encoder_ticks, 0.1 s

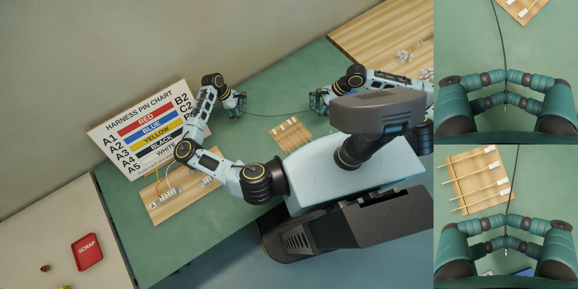R joints 38 66 -52 127 86 -66 54, 378 -131 68, 4 53 -85, 100 -6 1, 0, tips 19 -6 109, 19 7 109, -19 7 109, -19 -7 109. L joints 59 45 -62 86 100 -91 5, 466 158 69, -27 -46 -85, -86 51 0, 0, tips 19 7 108, 19 -7 109, -19 -7 108, -19 7 108. Torso joints 638. Base. Camera -88 310 1056, 40 0 -92, -26 -96 -12
2483,2797,1456,3493,3028,1299,2658,0,19,-6,109,19,7,109,-19,7,109,-19,-7,109,2720,2558,1345,3025,3186,1018,2105,0,19,7,108,19,-7,109,-19,-7,108,-19,7,108,638,0,0,2048

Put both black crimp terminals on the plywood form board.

2487,2807,1463,3505,3042,1293,2662,0,19,-4,108,19,4,107,-19,5,107,-19,-5,107,2723,2565,1350,3041,3194,1011,2118,0,19,6,108,19,-5,108,-19,-5,107,-19,5,107,638,0,0,2048
